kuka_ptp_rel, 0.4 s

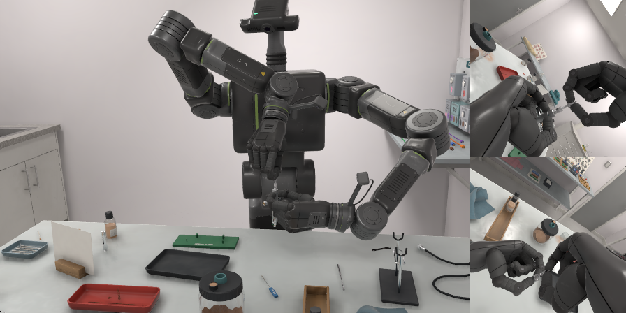R joints 128 11 -120 111 81 -75 118, 445 -34 212, 4 -2 -100, 93 -36 4, 0, tips 17 37 107, 19 52 108, 7 45 63, -10 43 55, -22 41 51. L joints 78 27 -114 75 -147 -57 -37, 437 -39 177, -65 -73 22, -75 67 2, 0, tips 17 -36 106, 19 -55 108, 7 -45 62, -11 -43 55, -23 -42 51. Torso joints 370. Base. Camera 1378 -72 502, -97 -5 -24, -4 100 -4

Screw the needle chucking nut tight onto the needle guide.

R: PTP_REL {A1 -1.31, A2 -0.20, A3 1.43, A4 -0.71, A5 0.26, A6 -2.82, A7 1.63}
L: PTP_REL {A1 -0.04, A2 0.06, A3 0.00, A4 0.08, A5 -0.01, A6 0.00, A7 -0.08}
